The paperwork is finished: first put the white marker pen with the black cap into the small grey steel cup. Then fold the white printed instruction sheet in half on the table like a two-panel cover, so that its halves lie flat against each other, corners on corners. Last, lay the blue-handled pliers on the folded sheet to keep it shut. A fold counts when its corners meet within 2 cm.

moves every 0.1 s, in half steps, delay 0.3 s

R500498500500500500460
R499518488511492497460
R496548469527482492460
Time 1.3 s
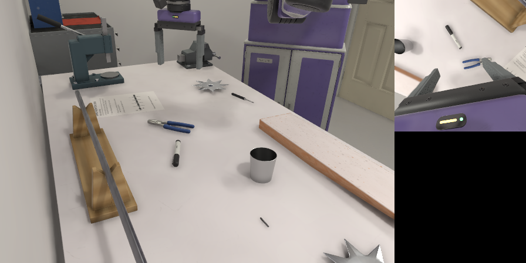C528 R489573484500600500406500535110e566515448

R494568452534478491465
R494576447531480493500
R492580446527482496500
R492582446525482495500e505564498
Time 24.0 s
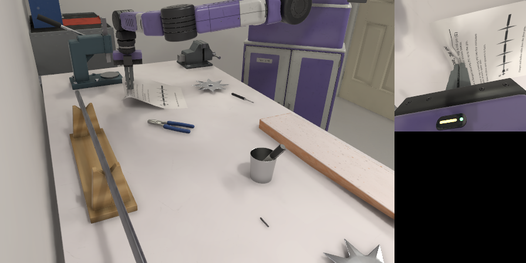C528 R434623571500600500599500517002e488546507

R502498501
hold
hold
R502496501
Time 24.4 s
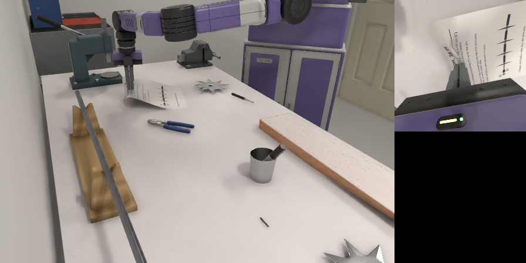C528 R434624571500600500599500517002e488546507

hold
hold
R502496501
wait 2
R481470492495498527500e504470480
R462440487489494551500
R456428484487494559500
R454428485487494559500
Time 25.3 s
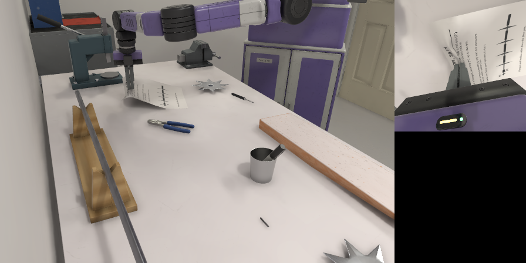C528 R434623572500600500599500517002e488546507

R455430483487494559500
R456430484485494558500
R456430484485494558500e498472508
R454434485485494558500
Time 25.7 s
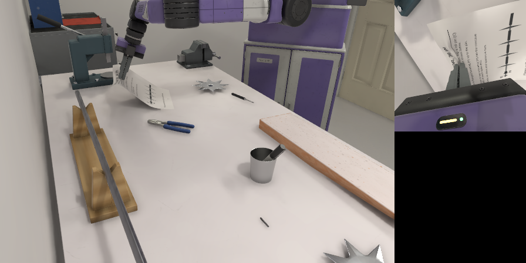C528 R423608568455589489586546519002e491533500

R454436485483496559500
R454438485481496558500
R456436486483496559500
R458436485483494559500e485514533
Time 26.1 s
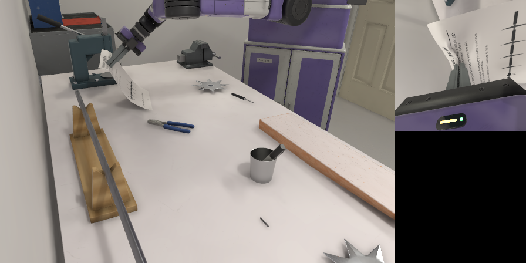C528 R412593564422559478557581515002e490530502

R460438486482494560500e482514543
R465442489482496556500
R481464492490498533500
R496484498496500512500
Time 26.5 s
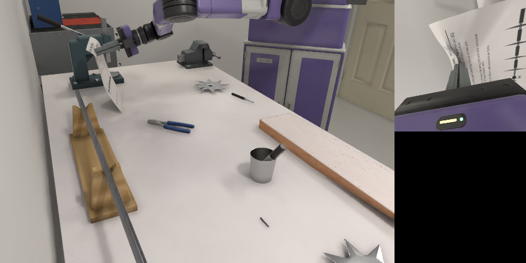C528 R404582561407523471522597506002e488531506

hold
hold
hold
hold
